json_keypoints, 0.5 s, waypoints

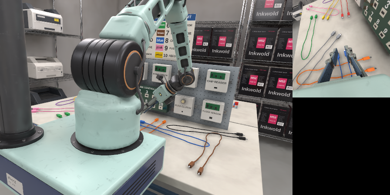R 525 194 78, 1 70 -71, 100 -3 -1, 29. Base. Camera -254 -241 369, 85 46 -24, 49 -87 7
{"arm": {"points": [523.7, 109.9, 163.1, 501.0, 195.2, 78.2, 549.7, 193.6, 77.5]}, "base": [0.0, 0.0, 0.000]}

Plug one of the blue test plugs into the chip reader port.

{"arm": {"points": [531.5, 107.0, 151.3, 509.3, 192.1, 66.1, 558.0, 190.4, 65.6]}, "base": [-0.2, 0.2, 0.000]}
